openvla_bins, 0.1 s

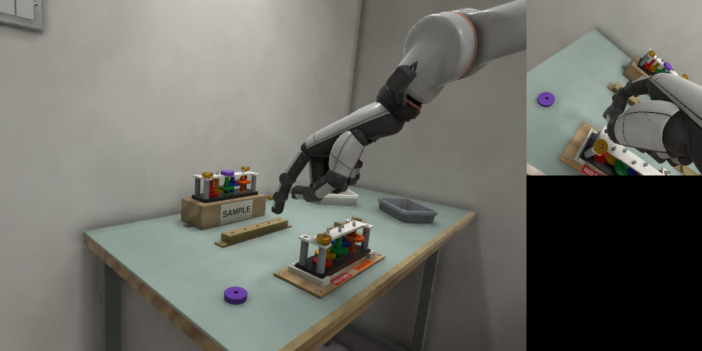R 106 68 524, -7 98 16, -75 -16 64, 0, tips 47 113 133, 41 156 172, 8 56 94, -14 53 84, -31 52 81. Base. Camera 1065, 7 -98 -17

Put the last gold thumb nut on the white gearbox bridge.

128 127 133 128 130 129 0 128 128 128 128 128 128 128 128 128 128 128 128 128 128 128 128 128 128
